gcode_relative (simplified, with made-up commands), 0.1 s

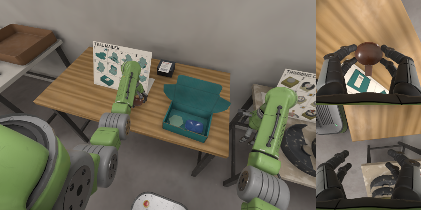R 543 -277 938, 0 0 -100, 100 -6 0, 91, tips 19 -53 147, 18 53 146, -18 53 146, -18 -54 147. L 602 321 862, 0 -1 -100, -74 68 -1, 54, tips 19 36 147, 18 -34 146, -18 -36 147, -18 38 146. Base. Camera 105 24 1587, 57 19 -80, 31 -95 0

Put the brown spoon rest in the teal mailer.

T2 G91 G1 X-2.5 Y-14.1 Z4.0 A-0.2 B0.1 C-7.7 S39.6
